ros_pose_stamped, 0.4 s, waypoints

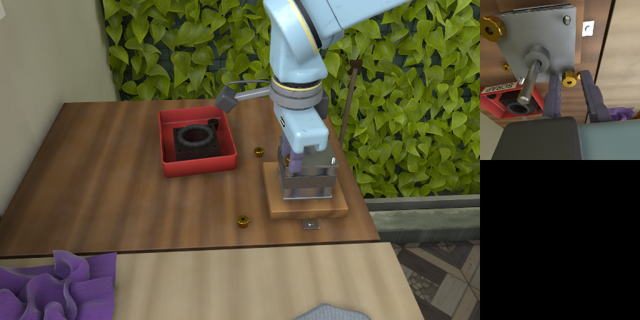R 516 -241 105, 0 1 -100, -13 99 1, 26. Camera 618 214 463, -5 -77 -63, -100 6 1
pose: {position: {x: 0.5157, y: -0.2408, z: 0.1050}, orientation: {x: -0.064, y: 0.998, z: 0.003, w: 0.001}}
gripper: {position: 0.0256}

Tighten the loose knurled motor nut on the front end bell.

pose: {position: {x: 0.5250, y: -0.2346, z: 0.1059}, orientation: {x: -0.517, y: 0.856, z: 0.003, w: 0.001}}
